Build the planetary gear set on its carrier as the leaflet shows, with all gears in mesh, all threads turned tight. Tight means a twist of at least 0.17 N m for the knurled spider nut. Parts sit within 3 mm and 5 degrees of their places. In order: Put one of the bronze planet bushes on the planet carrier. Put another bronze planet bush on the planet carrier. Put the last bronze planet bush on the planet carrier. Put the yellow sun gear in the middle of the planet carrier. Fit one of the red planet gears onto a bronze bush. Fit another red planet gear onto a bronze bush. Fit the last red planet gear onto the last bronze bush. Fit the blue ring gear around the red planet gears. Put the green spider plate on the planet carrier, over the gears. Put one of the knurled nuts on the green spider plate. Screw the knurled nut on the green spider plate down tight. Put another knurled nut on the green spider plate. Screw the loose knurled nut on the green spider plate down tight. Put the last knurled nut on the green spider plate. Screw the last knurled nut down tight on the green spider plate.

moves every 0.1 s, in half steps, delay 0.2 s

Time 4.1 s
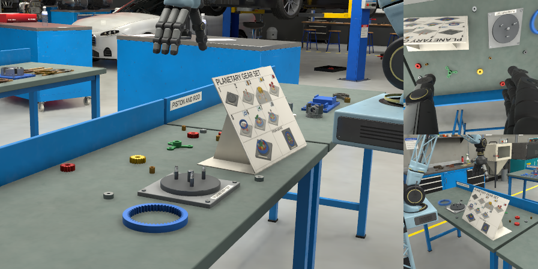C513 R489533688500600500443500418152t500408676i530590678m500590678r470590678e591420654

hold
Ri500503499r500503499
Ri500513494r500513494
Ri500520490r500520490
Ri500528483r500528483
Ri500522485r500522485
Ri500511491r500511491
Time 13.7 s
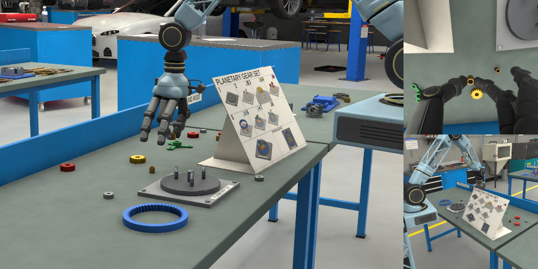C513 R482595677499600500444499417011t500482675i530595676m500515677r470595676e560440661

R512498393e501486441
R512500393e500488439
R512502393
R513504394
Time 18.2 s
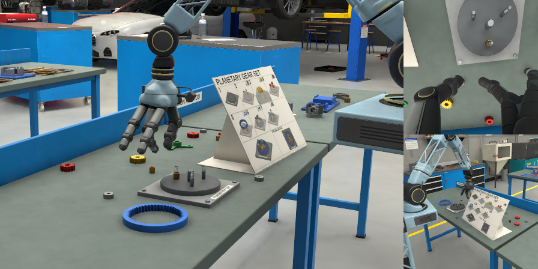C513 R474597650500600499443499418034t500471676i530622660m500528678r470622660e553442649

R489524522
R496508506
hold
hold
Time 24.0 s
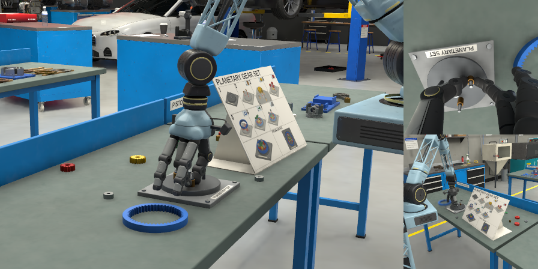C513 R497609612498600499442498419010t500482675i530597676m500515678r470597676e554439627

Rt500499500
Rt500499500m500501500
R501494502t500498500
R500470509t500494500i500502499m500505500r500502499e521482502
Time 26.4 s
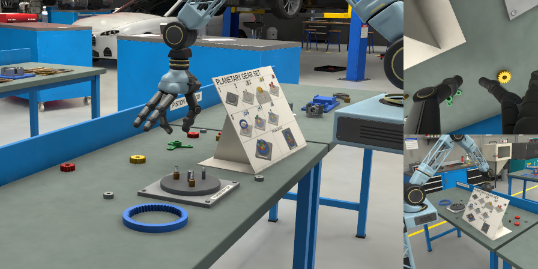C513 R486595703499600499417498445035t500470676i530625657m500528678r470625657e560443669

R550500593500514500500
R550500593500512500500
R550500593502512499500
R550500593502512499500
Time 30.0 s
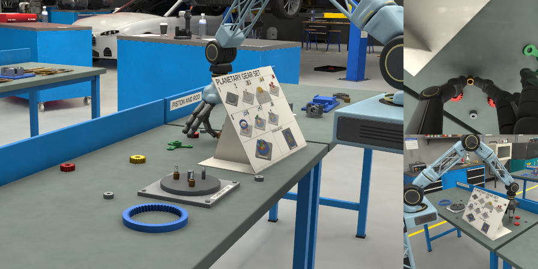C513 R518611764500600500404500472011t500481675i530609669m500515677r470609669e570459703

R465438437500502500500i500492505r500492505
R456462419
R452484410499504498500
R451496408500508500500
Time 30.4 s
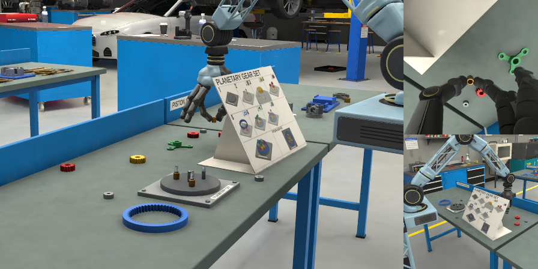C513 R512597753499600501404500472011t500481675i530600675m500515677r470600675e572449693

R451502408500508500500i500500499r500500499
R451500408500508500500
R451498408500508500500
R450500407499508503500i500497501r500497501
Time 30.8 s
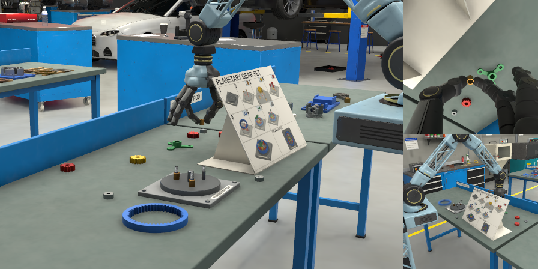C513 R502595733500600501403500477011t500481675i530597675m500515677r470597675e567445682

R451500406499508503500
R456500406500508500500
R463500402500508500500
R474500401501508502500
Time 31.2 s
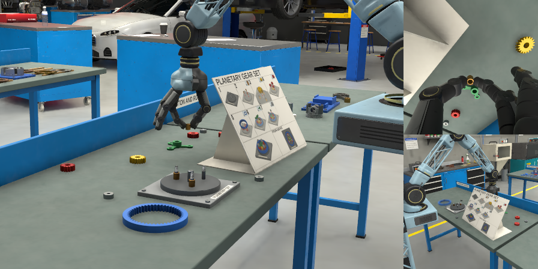C513 R491595713499600501401499484011t500481675i530595676m500515677r470595676e561443671

R491500399501508502500
R503498397499508503500e500480435
R517500397498506501500e506476436
R525500400500508500500e513476442
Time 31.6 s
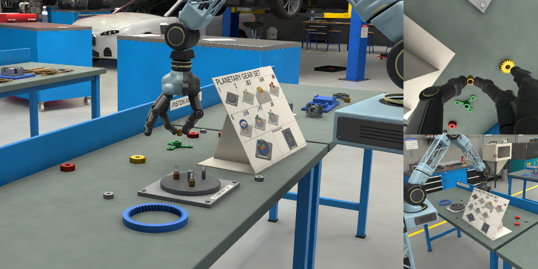C513 R486596691498600502401499490010t500481675i530595676m500515677r470595676e558441658

R530500401500508500500
R531500399500508500500
R531498399500508500500
R532498400500508500500
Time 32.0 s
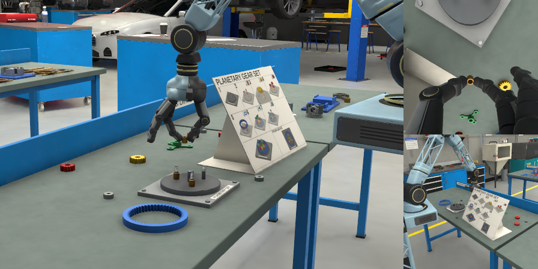C513 R492596670498600503400498496010t500481675i530595676m500515677r470595676e560436645

R533500402500508500500
R530500401500508500500
R529504399500508500500
R530508406500506500500
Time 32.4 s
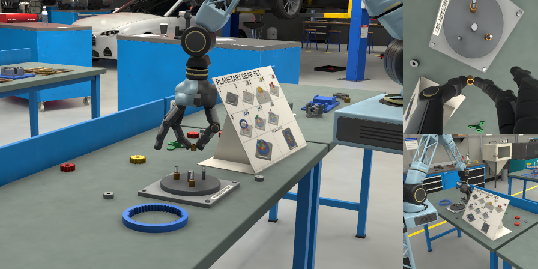C513 R498595648497600503400497502010t500481675i530595676m500515677r470595676e564431632

R525512426500506500500
R516514452
R508510476
hold
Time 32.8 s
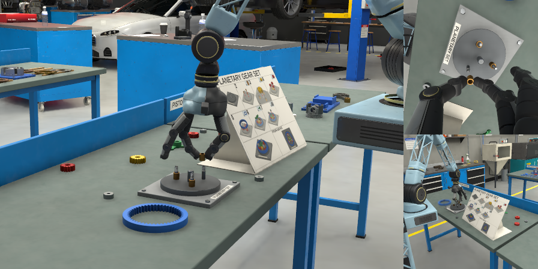C513 R504597630497600504400497507010t500481675i530595676m500515677r470595676e567430621

hold
hold
R501502502496500502500
R502506504495500503500
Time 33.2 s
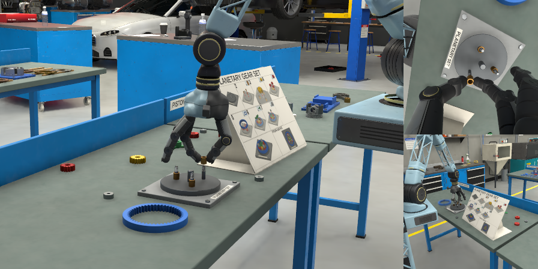C513 R504598628497600504400497507010t500481675i530595676m500515677r470595676e567430619

R501510506
R501514502498500501500
R502518499
R502520499
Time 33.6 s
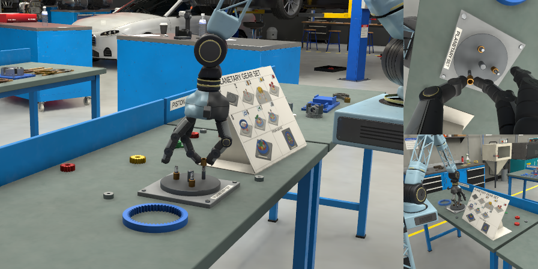C513 R504600628496600502400496507010t500481675i530595676m500515677r470595676e566430622

R500522500
R500522500
R501522502
R503520501
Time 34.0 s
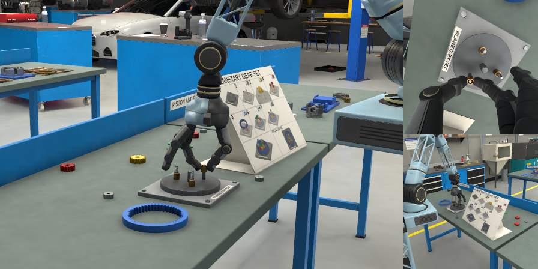C513 R505604628496600501400496507010t500481675i530595676m500515677r470595676e563433622

R502518499
R500512500
R500506500
hold
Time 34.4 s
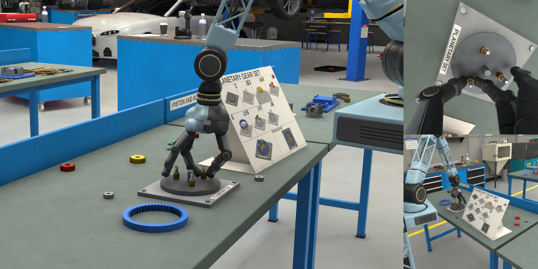C513 R505609628496600501400496507010t500481675i530595676m500515677r470595676e559435622

hold
Rt500504499m500493498
R500500500t500499500m500499500
Rm500501500
Rt500499500
Rt500499500m500501500
hold
Rt500494500i500502499m500505500r500502499
Rt500489501i500515492m500512500r500515492
Rt500483501i500517491m500514500r500517491
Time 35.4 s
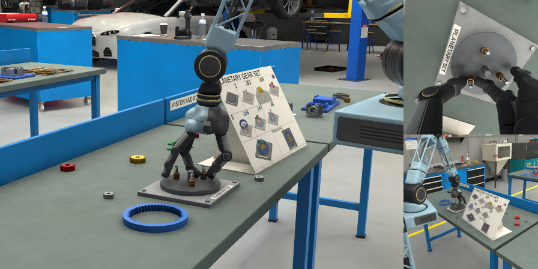C513 R505609628496600501400496507014t500479675i530595676m500517678r470595676e559436622

Rt500479500i500516490m500513500r500516490
Rt500477499i500515489m500512500r500515489
Rt500476499i500513490m500511500r500513490
Rt500480499i500509494m500511500r500509494
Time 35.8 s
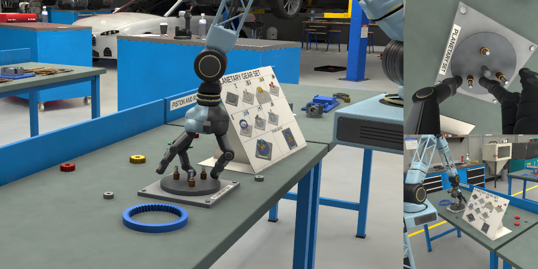C513 R505609628496600501400496507040t500466675i530611668m500530678r470611668e559436622

Rt500497501i500505496m500507500r500505496
Rt500506501
Rt500509501
Ri500501499r500501499
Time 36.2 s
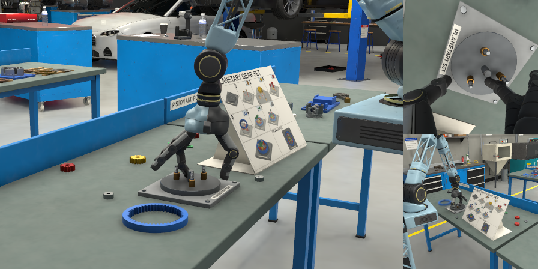C513 R505609628496600501400496507075t500444675i530623658m500543678r470623658e559436622

hold
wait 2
R500498500t500501500
hold
R499484503
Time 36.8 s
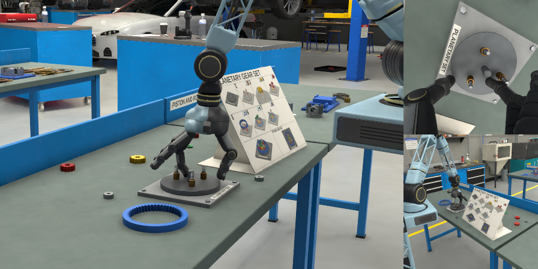C513 R505609628496600501400496507067t500453676i530625657m500544678r470625657e559436622

R495458507
R484442522
R467442544
R449456562499500498500
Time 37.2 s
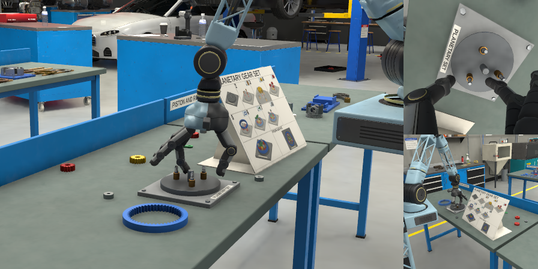C513 R504605629496600501400496507067t500453676i530625657m500544678r470625657e562433623

R441478573498498496500
R438494577
R437500578500498500500e463528533
R436498576500498500500
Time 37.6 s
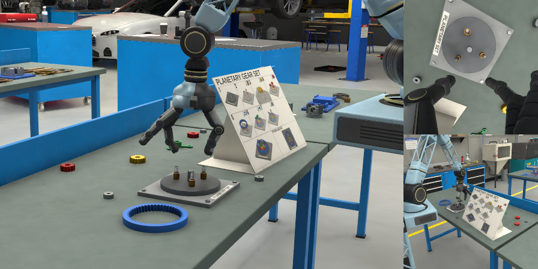C513 R495595641497600501400497507067t500453676i530625657m500544678r470625657e564432630

R436500576502498499500
R437502579502498499500
R437500578500498500500
R437500578500498500500
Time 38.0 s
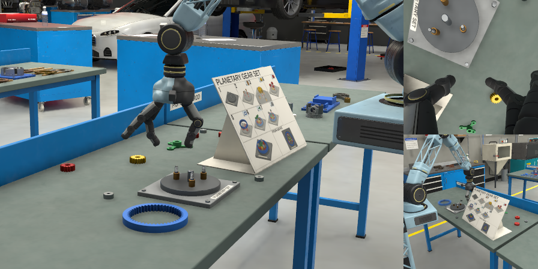C513 R481595658498600501400498505067t500453676i530625657m500544678r470625657e556438637

R438504577500498500500
R439514574500498500500
R442526570500498500500
R451536559500498500500
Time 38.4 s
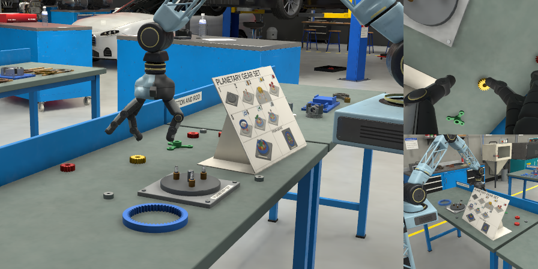C513 R467596675500600500400500503067t500453676i530625657m500544678r470625657e548447647

R465540541
R481528523
R494512510
hold
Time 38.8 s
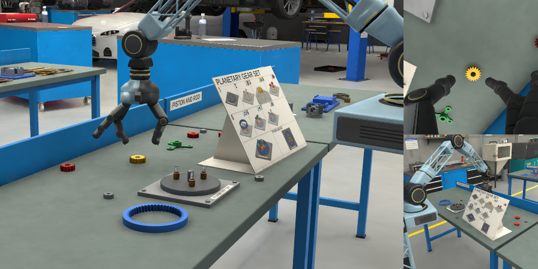C513 R457603687501600499400501502067t500453676i530625657m500544678r470625657e539459655

hold
hold
R500522500500490500500t500503500m500497500
R499544498500480500500t500505500m500495500
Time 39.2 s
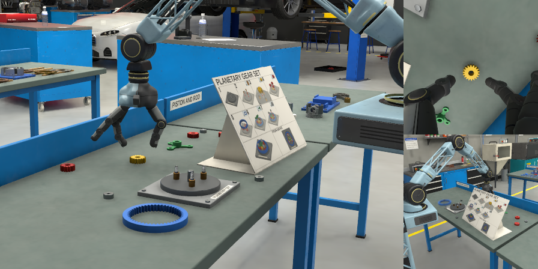C513 R456604688500600500400500502067t500453676i530625657m500544678r470625657e538460656

R498554501500486500500
R499546498t500505500m500495500
R501526497t500505500m500495500
R500510500t500505500m500495500
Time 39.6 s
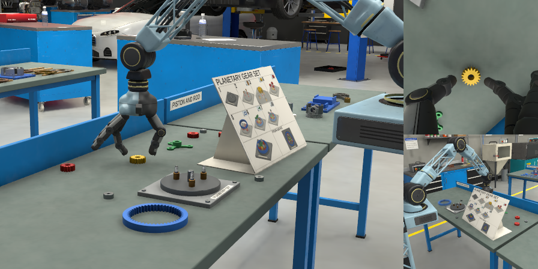C513 R456612688500600500400500493060t500457676i530625657m500540678r470625657e536465658

Rt500505500m500495500
Rt500505500m500495500
Rt500505500m500495500
Rt500505500m500501500
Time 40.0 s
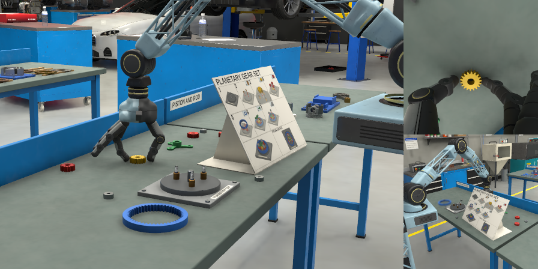C513 R456616688500600500400500493050t500462676i530625657m500535678r470625657e535467658

Rt500502499i500499501m500496499r500499501
Rt500506498i500495505m500488497r500495505
Rt500510497i500493506m500481494r500493506
Rt500511497i500493506m500481494r500493506
Rt500512497i500492506m500482495r500492506
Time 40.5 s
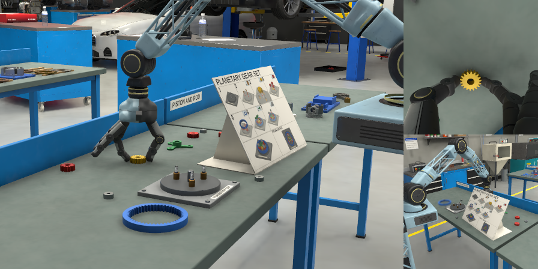C513 R456616688500600500400500493044t500465676i530623659m500532678r470623659e535467658

Ri500492506r500492506
R500494500i500492506r500492506
R500472500i500492505r500492505
R503446496i500492505r500492505
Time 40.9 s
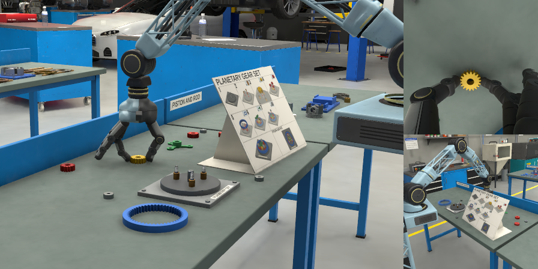C513 R456616688500600500400500493042t500465676i530613667m500531677r470613667e535467658

R511422486
R520414469i500493504r500493504
R534430444
R549458421e537442445
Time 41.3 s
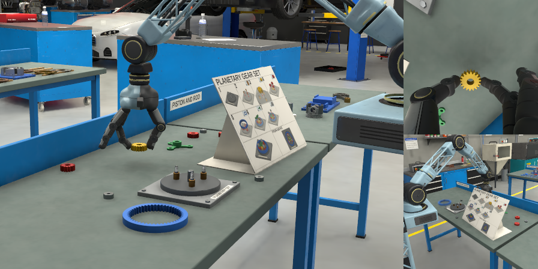C513 R457603686500600500400500493042t500465676i530604672m500531678r470604672e539460657

R557482410e532452443
R557494405i500498501r500498501
R559498409
R559500409
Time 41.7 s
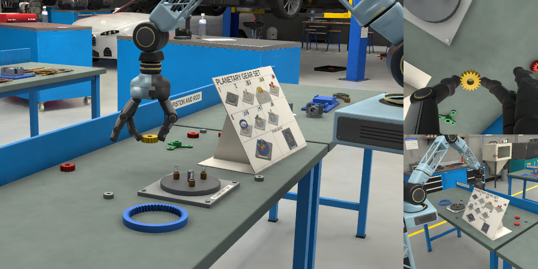C513 R467595669499600500400499493042t500465676i530600674m500531678r470600674e548447646

R558500407
R558500407
R558498407
R558498407
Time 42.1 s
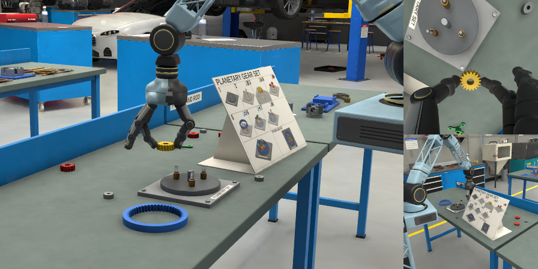C513 R480595649499600500400499493042t500465676i530599675m500531678r470599675e554439636

R556500408499502498500
R554506416
R539514440
R523522466
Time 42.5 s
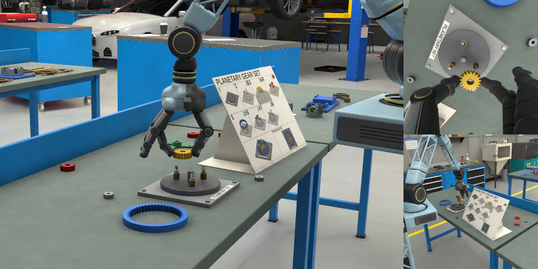C513 R492596629500600500400500494042t500465676i530599675m500531678r470599675e561434626

R509518486
hold
hold
hold
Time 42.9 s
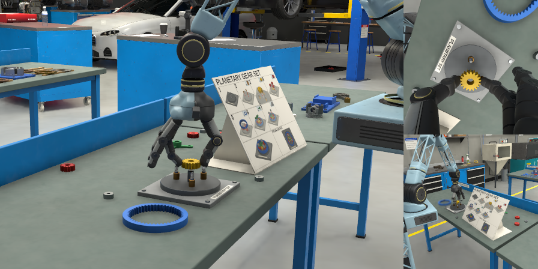C513 R496599622500600500400500494042t500465676i530599675m500531678r470599675e561434621

R498500501499500498500
R498502501
R500506500
R502510499
